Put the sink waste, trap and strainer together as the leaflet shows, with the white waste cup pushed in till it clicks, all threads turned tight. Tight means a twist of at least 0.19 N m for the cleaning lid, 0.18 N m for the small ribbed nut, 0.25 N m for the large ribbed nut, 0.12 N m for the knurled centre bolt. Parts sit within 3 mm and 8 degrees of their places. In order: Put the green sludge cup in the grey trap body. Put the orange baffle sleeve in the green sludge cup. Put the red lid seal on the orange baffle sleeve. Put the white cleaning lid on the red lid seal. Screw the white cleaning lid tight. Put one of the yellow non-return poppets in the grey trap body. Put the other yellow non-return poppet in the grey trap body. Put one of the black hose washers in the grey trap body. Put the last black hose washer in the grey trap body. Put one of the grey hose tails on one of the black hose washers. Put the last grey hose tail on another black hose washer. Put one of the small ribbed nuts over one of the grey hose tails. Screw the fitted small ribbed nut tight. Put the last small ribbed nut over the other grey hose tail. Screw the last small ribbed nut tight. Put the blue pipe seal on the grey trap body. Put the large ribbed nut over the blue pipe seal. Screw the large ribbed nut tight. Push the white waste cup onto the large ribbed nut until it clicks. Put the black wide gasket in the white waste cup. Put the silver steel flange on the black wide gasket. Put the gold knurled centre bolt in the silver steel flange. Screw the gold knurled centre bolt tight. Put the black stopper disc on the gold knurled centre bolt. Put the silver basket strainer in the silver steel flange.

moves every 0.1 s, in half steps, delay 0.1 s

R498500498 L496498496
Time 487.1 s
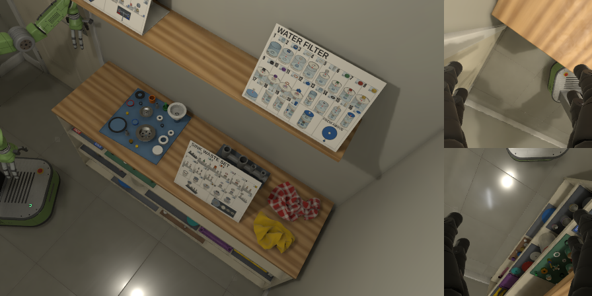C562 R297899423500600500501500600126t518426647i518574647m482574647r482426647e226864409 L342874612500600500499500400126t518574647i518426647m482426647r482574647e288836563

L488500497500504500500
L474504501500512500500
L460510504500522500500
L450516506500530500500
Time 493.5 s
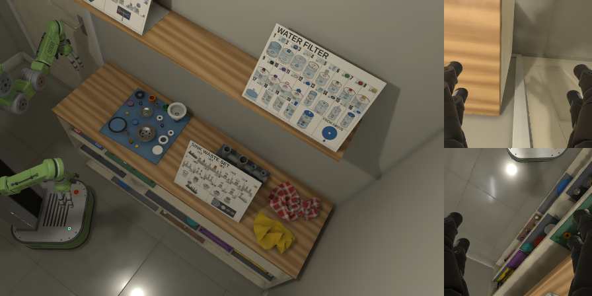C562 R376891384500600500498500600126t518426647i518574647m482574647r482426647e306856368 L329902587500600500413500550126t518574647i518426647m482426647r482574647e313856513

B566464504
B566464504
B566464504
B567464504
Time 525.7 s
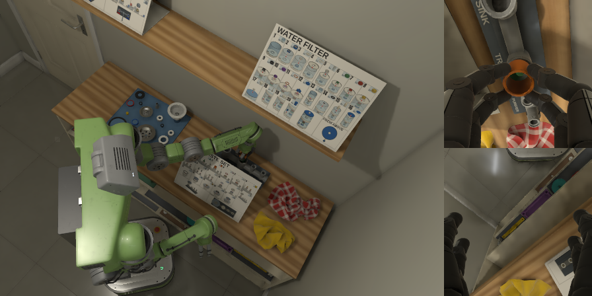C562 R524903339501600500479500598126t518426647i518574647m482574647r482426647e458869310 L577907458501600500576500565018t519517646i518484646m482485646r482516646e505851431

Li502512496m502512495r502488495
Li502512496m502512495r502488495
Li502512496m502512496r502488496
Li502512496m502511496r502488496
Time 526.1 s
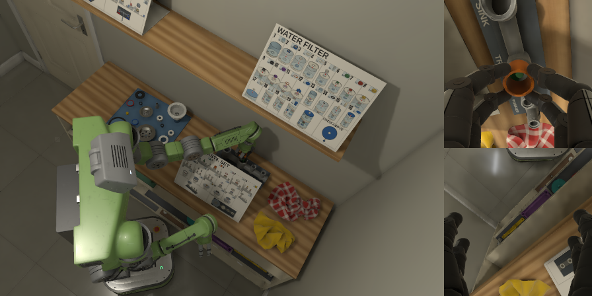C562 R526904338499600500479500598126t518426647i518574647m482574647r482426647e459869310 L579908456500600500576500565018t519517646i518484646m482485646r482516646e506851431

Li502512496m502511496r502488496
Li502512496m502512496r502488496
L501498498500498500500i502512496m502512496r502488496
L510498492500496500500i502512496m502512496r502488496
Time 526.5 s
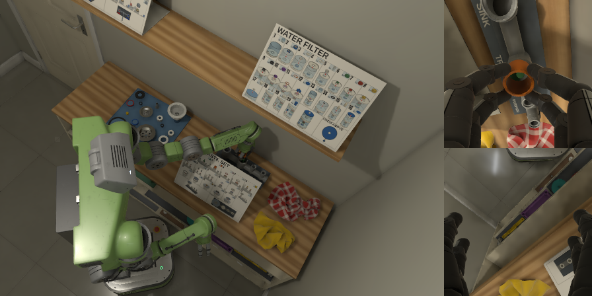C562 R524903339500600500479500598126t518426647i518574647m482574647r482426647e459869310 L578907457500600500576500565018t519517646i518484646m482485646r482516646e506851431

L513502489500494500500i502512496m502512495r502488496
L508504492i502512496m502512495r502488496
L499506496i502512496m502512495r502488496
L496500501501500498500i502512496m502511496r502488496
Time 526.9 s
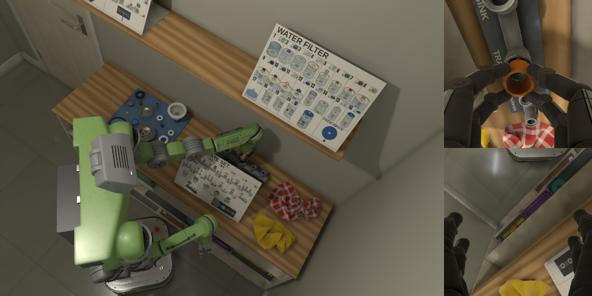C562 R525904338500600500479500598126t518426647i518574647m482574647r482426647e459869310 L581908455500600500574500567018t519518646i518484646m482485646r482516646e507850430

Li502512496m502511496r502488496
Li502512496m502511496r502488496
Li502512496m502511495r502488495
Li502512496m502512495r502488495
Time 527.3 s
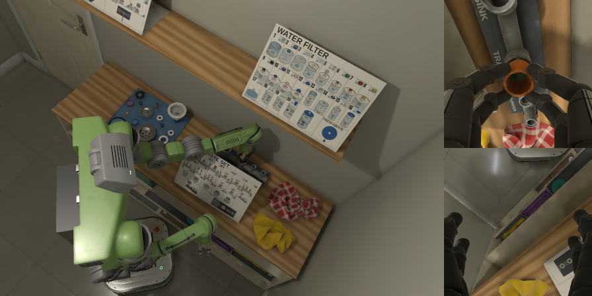C562 R525904339500600500479500598126t518426647i518574647m482574647r482426647e459869310 L580908456500600500574500567018t519518646i518484646m482485646r482516646e507850430

L499498498i502512496m502512496r502488496
L499498496i502512496m502512496r502488496
L499498496i502512496m502512496r502488496
Li502512496m502512495r502488496
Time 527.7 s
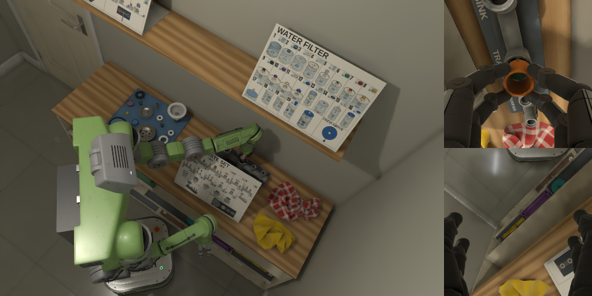C562 R525904339500600500479500598126t518426647i518574647m482574647r482426647e459869310 L581909455500600500574500567018t519517646i518484646m482485646r482516646e507850430

L499498498i502512496m502512495r502488496
Li502512496m502512495r502488496
Li502512496m502512496r502488496
L497502497i502512496m502511496r502488496
L497506495i502512496m502511496r502488496
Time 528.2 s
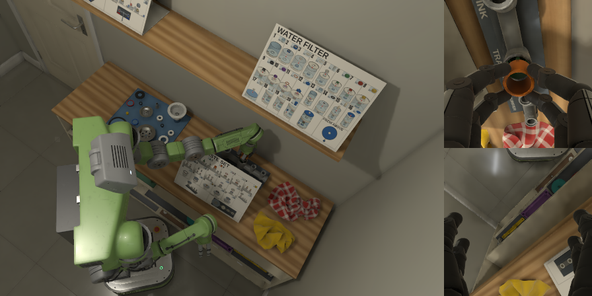C562 R525904339500600500479500598126t518426647i518574647m482574647r482426647e459869310 L581909455500600500574500567018t519518646i518484646m482485646r482516646e507850430

L497514495i502512496m502512495r502488496
L497518497i502512496m502512495r502488496
L499516498i502512496m502512495r502488496
L498512499i502512496m502512495r502488496
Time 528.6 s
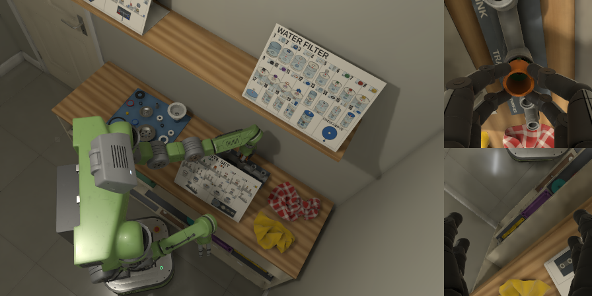C562 R525904339500600500479500598126t518426647i518574647m482574647r482426647e459869310 L581912454500600500574500567018t519518646i518484646m482485646r482516646e507852430

L498506499i502512496m502511496r502488496
Li502512496m502511496r502488496
Li502512496m502511496r502488496
Li502512496m502512495r502488496
Li503512496m502512495r502488496
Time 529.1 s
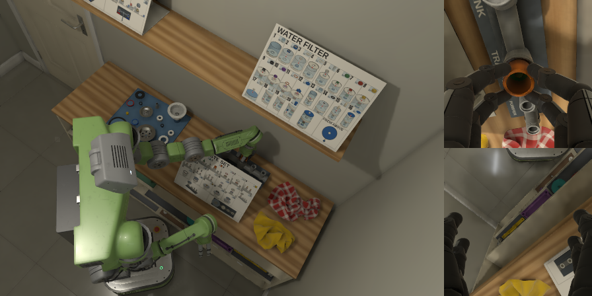C562 R525904339500600500479500598126t518426647i518574647m482574647r482426647e459869310 L581914455500600500574500567018t519518646i518484646m482485646r482516646e507852430

L496502499i503512496m503512495r503488496
L496506499i503512496m503511496r503488496
L498510499i503511496m503511496r503488496
L498512499i503512496m503511496r503488496
L496512499i503512496m503512495r503488496
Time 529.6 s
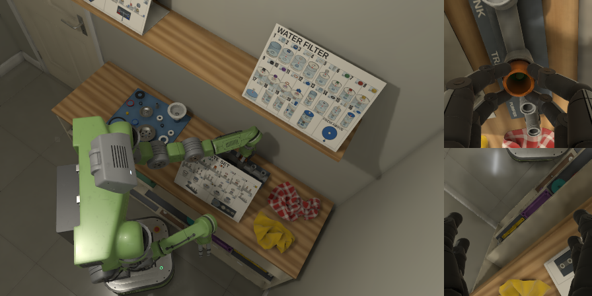C562 R525904339500600500479500598126t518426647i518574647m482574647r482426647e459869310 L581915455500600500574500567018t519518646i518484646m482485646r482516646e507853430

L496508499i503512496m503512495r503488496
L498504499i503512496m503512495r503488496
Li503512496m503511495r503488496
Li503512496m503511496r503488496
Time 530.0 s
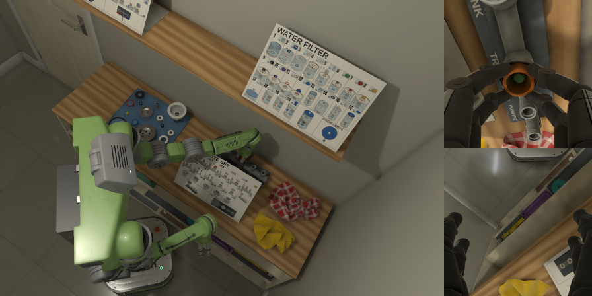C562 R525904339500600500479500598126t518426647i518574647m482574647r482426647e459869310 L581917455500600500574500567018t519518646i518484646m482485646r482516646e507853430

Li503512496m503511496r503488496
Lt499493497i502510496m502510496r502489496
Lt500497499i501505499m501505499r501495499
L497498497500498500500t500501500i500499500m500500499r500501500
Lt500501500m500499500
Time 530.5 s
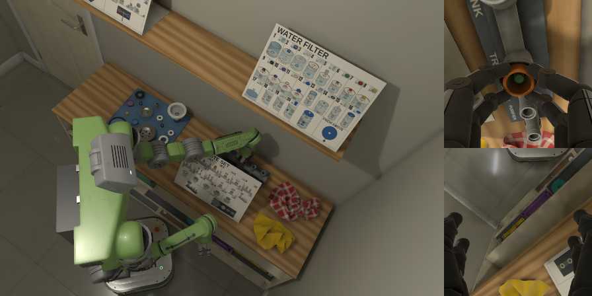C562 R525904339500600500479500598126t518426647i518574647m482574647r482426647e459869310 L581917455500600500574500568018t519518646i518484647m482484647r482517647e507853430

L496496499500500500500t500502500i500498500m500498500r500502500
Lt500502500i500498500m500498500r500502500
Lt500504500i500496500m500496500r500503500
L498494499t500505500i500493500m500493500r500506500
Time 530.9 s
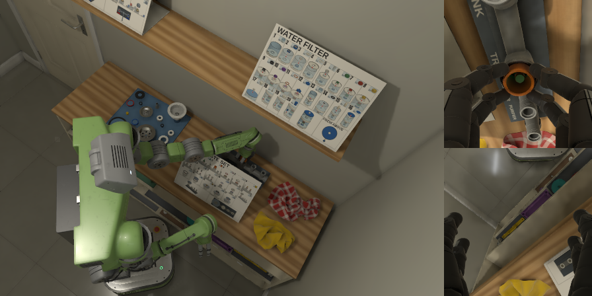C562 R525904339500600500479500598126t518426647i518574647m482574647r482426647e459869310 L581917455500600500573500568025t519521646i518480647m482482646r482520647e507853430

L499488498i500495500
L499478498500502500500t499501500r500503500
L496472499
L498478499
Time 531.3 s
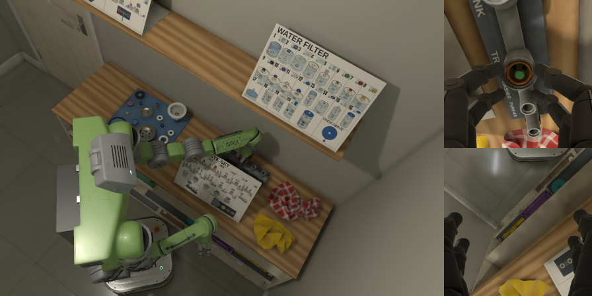C562 R525904339500600500479500598126t518426647i518574647m482574647r482426647e459869310 L581913455500600500574500567033t518524646i518476647m482476647r482524647e507852430

L496490499
hold
L498498499
hold
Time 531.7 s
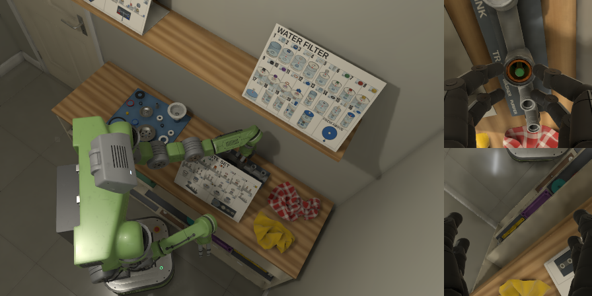C562 R525904339500600500479500598126t518426647i518574647m482574647r482426647e459869310 L581912455500600500574500567033t518524646i518476647m482476647r482524647e507851430

Lt500502501i500499500m500499500r500501500
L489494503t500505501i500495500m500495500r500505500
L476488510
L460480518500498500500
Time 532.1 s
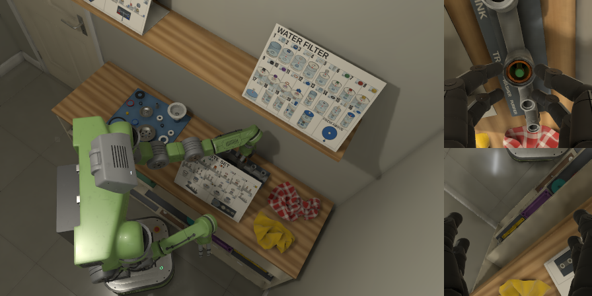C562 R525904339500600500479500598126t518426647i518574647m482574647r482426647e459869310 L579911456500600500574500567040t518528647i518472647m482472647r482528647e506853430

L448476525
L432468535500496500500
L420462542
L413462546499496502500
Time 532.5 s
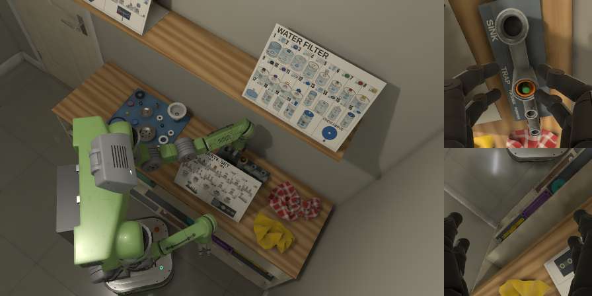C562 R525904339500600500479500598126t518426647i518574647m482574647r482426647e459869310 L566905463501600500572499569042t518529647i518471647m482471647r482529647e495858432

L410468550
L405478551499498504500
L403488550499496504500
L403494552499496502500
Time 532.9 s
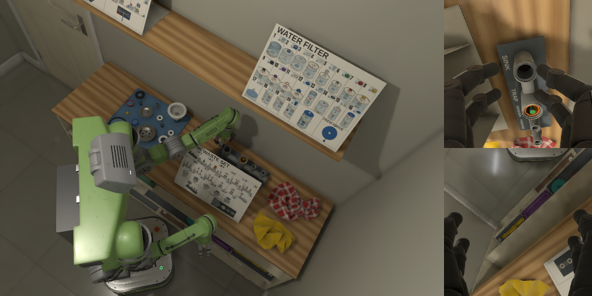C562 R525904339500600500479500598126t518426647i518574647m482574647r482426647e459869310 L546900474501600500571499571042t518529647i518471647m482471647r482529647e483859434

L403496552499496502500
L403496552
L403496552499496502500
L403496552
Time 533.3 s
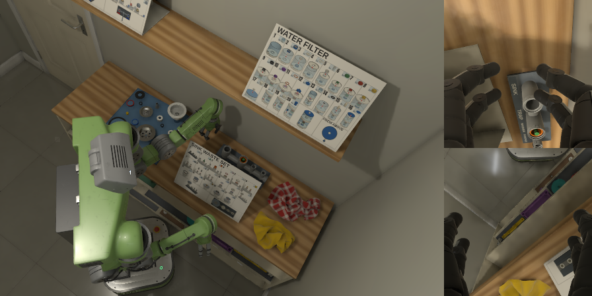C562 R525904339500600500479500598126t518426647i518574647m482574647r482426647e459869310 L526899485501600500569499573042t518529647i518471647m482471647r482529647e471860436

L403498552501496502500
L403502552501496502500
L405506553499496502500
L405506551499496502500
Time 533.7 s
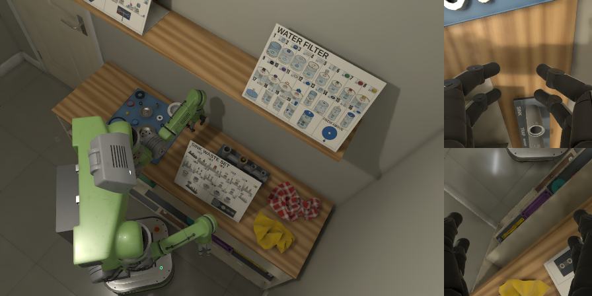C562 R525904339500600500479500598126t518426647i518574647m482574647r482426647e459869310 L506900497501600500567499574042t518529647i518471647m482471647r482529647e461860437

L405506551
L403508550501496502500
L403506550
L403506550499496502500
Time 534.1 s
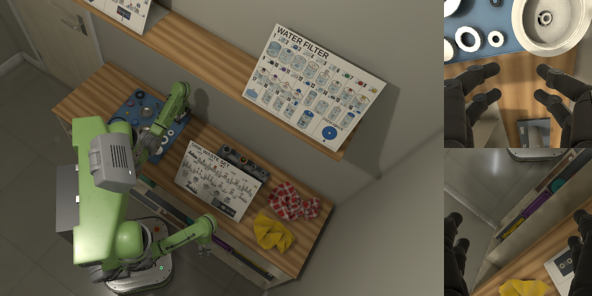C562 R525904339500600500479500598126t518426647i518574647m482574647r482426647e459869310 L485902508501600500565500576042t518529647i518471647m482471647r482529647e454861440

L405506551
L405508551502496501500
L405508551502496501500
Re500502500 L406514549502496501500e470484527
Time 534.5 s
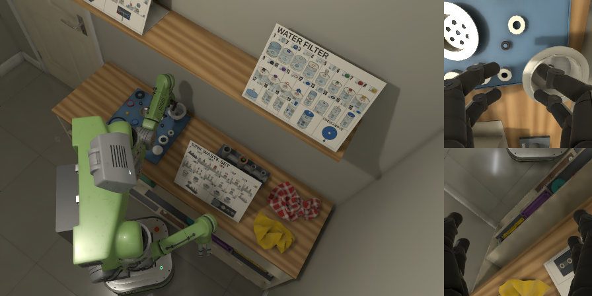C562 R525904339500600500479500598126t518426647i518574647m482574647r482426647e459869310 L465904519501600499563500578042t518529647i518471647m482471647r482529647e448860447

L408526547502496501500
L413538545502496501500
L416546543502496501500
L415548545
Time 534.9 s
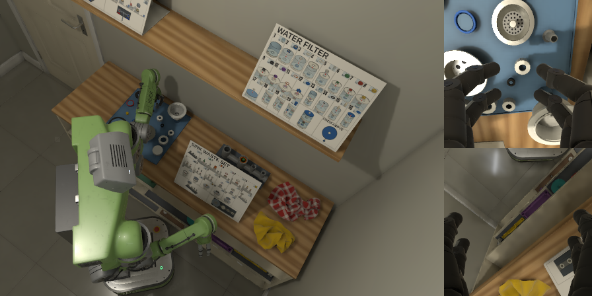C562 R525904339500600500479500598126t518426647i518574647m482574647r482426647e459869310 L449910528501600499561500579042t518529647i518471647m482471647r482529647e443859452

L415550545502496501500
L417548544
L417548544504496501500
L420546542504496501500
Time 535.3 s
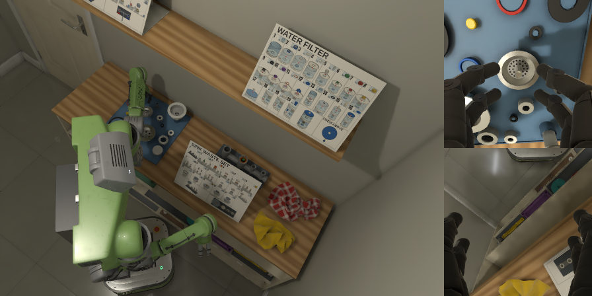C562 R525904339500600500479500598126t518426647i518574647m482574647r482426647e459869310 L428922540501600499559500581042t518529647i518471647m482471647r482529647e434860463

L424544541
L434538536502498501500
L446530529504496501500
L461522520
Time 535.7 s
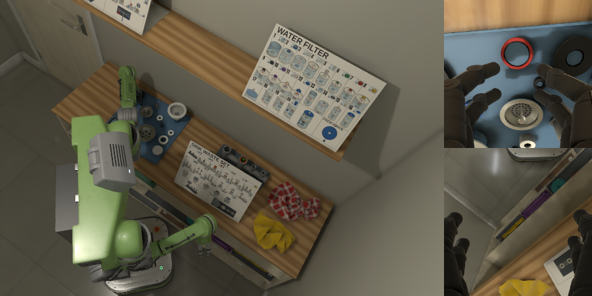C562 R525904339500600500479500598126t518426647i518574647m482574647r482426647e459869310 L414931548501600499557500582042t518529647i518471647m482471647r482529647e427856473

L476514512
L488506505
hold
hold
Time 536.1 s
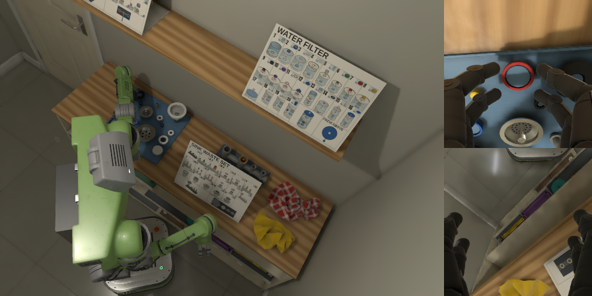C562 R525904339500600500479500598126t518426647i518574647m482574647r482426647e459869310 L410933550500600500556500583042t518529647i518471647m482471647r482529647e425855475

L501498498
hold
L501500498
L501504496
L503506497e501508502
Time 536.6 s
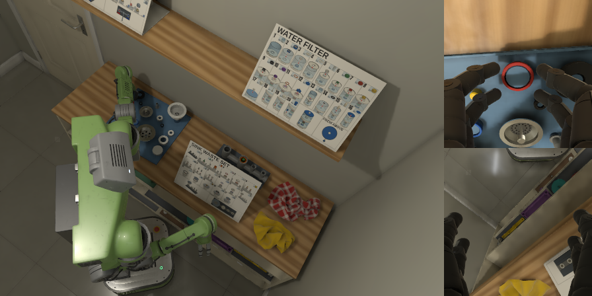C562 R525904339500600500479500598126t518426647i518574647m482574647r482426647e459869310 L411933550500600500556499583042t518529647i518471647m482471647r482529647e425855475

L503512497499500502500e501508504
L501516496
L499516498500500500500
L499512498
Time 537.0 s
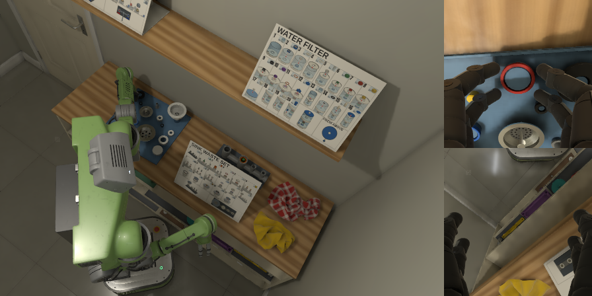C562 R525904339500600500479500598126t518426647i518574647m482574647r482426647e459869310 L411937549500600500556500583042t518529647i518471647m482471647r482529647e425856476

hold
L501502496
L501500498
hold
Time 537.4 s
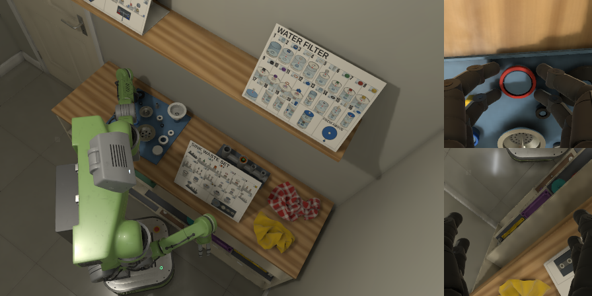C562 R525904339500600500479500598126t518426647i518574647m482574647r482426647e459869310 L411938549500600500556500583042t518529647i518471647m482471647r482529647e425856476

hold
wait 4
L501496496
hold
L501498498
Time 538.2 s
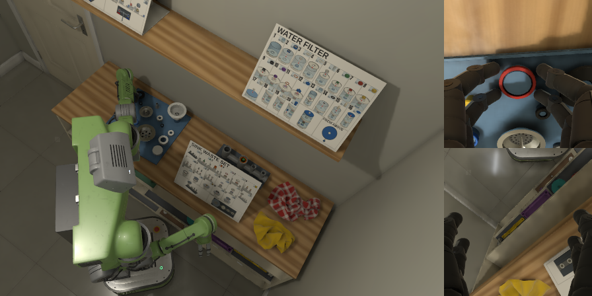C562 R525904339500600500479500598126t518426647i518574647m482574647r482426647e459869310 L411938549500600500556500583042t518529647i518471647m482471647r482529647e425856476

hold
Lt500495500i500505500m500504500r500496500
Lt500494500i500506500m500505500r500495500
Lt500494500m500505500r500495500
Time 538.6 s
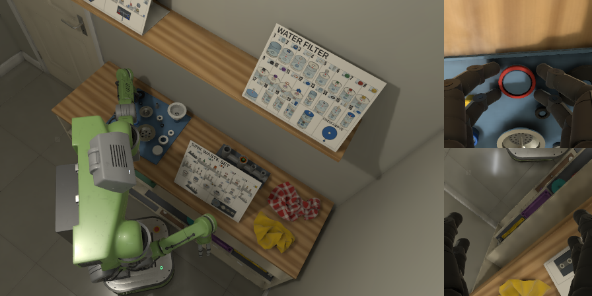C562 R525904339500600500479500598126t518426647i518574647m482574647r482426647e459869310 L411938549500600500556500583038t518527647i518473647m482472647r482528647e425856476

Li500505500m500505500r500495500
Lt500496499i500505499m500504499r500495499
hold
hold
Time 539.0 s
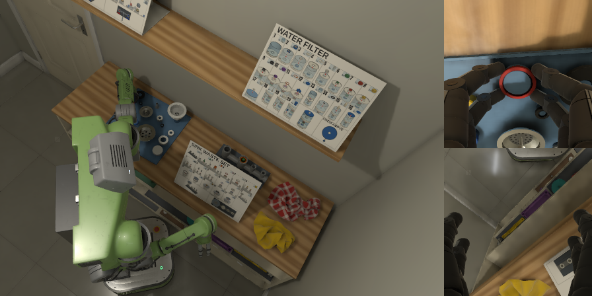C562 R525904339500600500479500598126t518426647i518574647m482574647r482426647e459869310 L411938549500600500556500583030t518522647i518477647m482476647r482523647e425856476

hold
L499496496
L499492496
L501490498
L501486498
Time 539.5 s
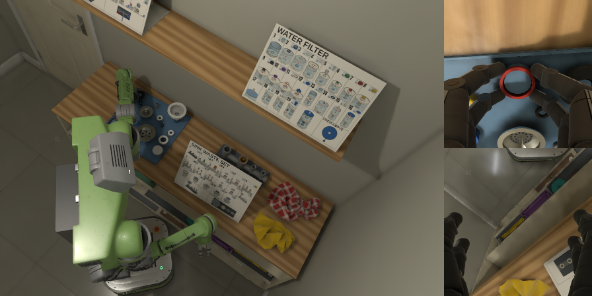C562 R525904339500600500479500598126t518426647i518574647m482574647r482426647e459869310 L411938549500600500556500583028t518522647i518477647m482477646r482522646e425857475

L499480498
L499476498t500497499i500503499m500503499r500498499
L499480498
L501486496m500502500r500498500
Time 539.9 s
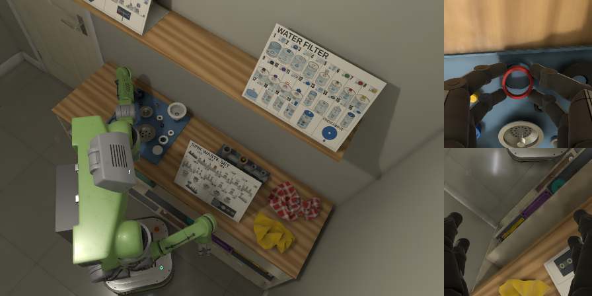C562 R525904339500600500479500598126t518426647i518574647m482574647r482426647e459869310 L411934550500600500556500583025t518520646i518479646m482479645r482520646e425856475

hold
hold
Lt500499500
L499498498
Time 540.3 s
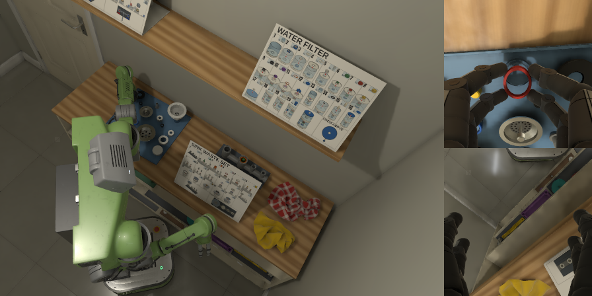C562 R525904339500600500479500598126t518426647i518574647m482574647r482426647e459869310 L411933549500600500556500583023t518519646i518480646m482480646r482519646e425856475

Li500501500m500499500r500501500
L505492495
L513486489t501500500
L526480482
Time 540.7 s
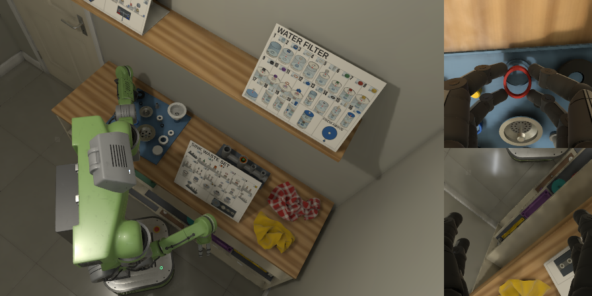C562 R525904339500600500479500598126t518426647i518574647m482574647r482426647e459869310 L412932549500600500556500583023t518519646i518480646m482479646r482520646e426857473

L540474474i500501500
L557466466
L569458461t499500500
L579452455
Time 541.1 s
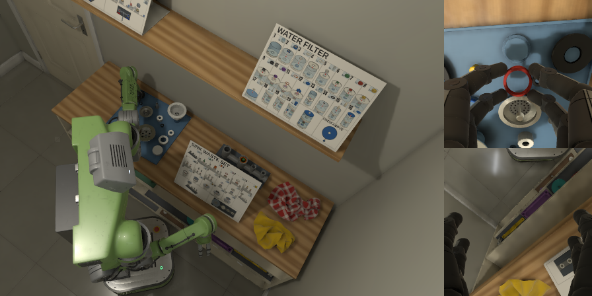C562 R525904339500600500479500598126t518426647i518574647m482574647r482426647e459869310 L422926543500600501556500583024t519519646i518480646m482479646r482520646e432861465

L584448451
L587448449
L589448450
L589448450
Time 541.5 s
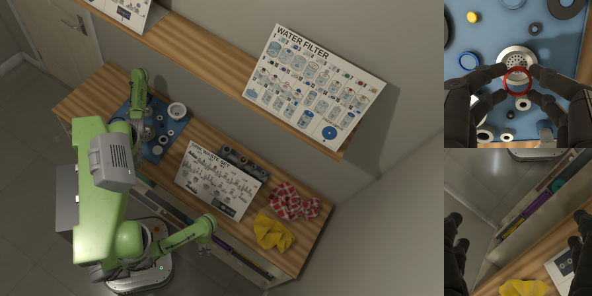C562 R525904339500600500479500598126t518426647i518574647m482574647r482426647e459869310 L437917535500600501556499583024t518520646i518480646m482479646r482520646e438862457

L587450449
L589456448
L593462447
L596470445
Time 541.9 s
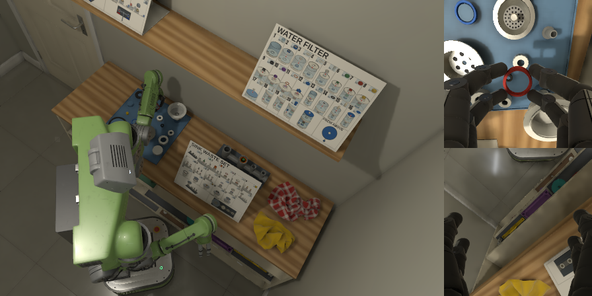C562 R525904339500600500479500598126t518426647i518574647m482574647r482426647e459869310 L459905523500600501556499583024t518520646i518480646m482479646r482520646e447860447

L596478445
L598482444
L598484444
L596484444
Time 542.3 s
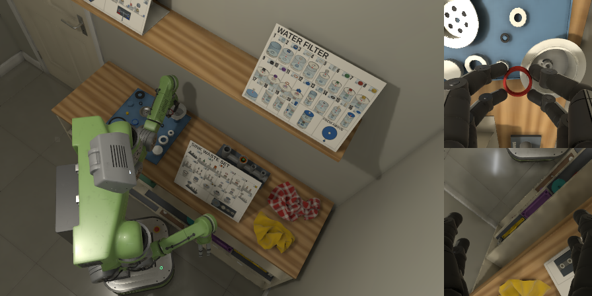C562 R525904339500600500479500598126t518426647i518574647m482574647r482426647e459869310 L477901513500600501556500583024t518520646i518480646m482479646r482520646e452860443

L596482444
L596482444
L594482445e535488487
L594484445
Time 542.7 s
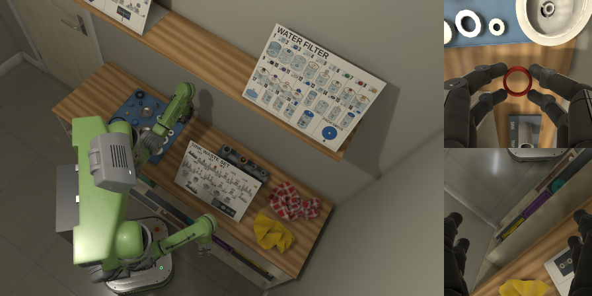C562 R525904339500600500479500598126t518426647i518574647m482574647r482426647e459869310 L501898500499600500556500583024t518520646i518480646m482479646r482520646e461858438

L596486444
L596492444
L596496444
L596502444
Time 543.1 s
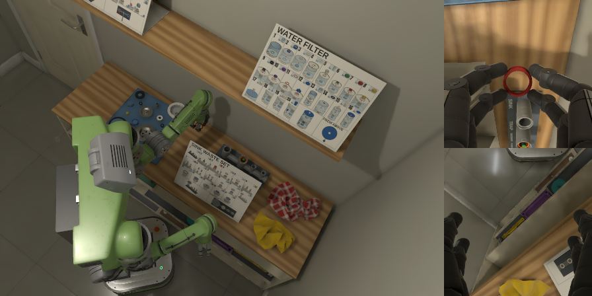C562 R525904339500600500479500598126t518426647i518574647m482574647r482426647e459869310 L521896488499600500556501583024t518520646i518480646m482479646r482520646e471857437

L596502444
L596504445
L596504445
L594508443
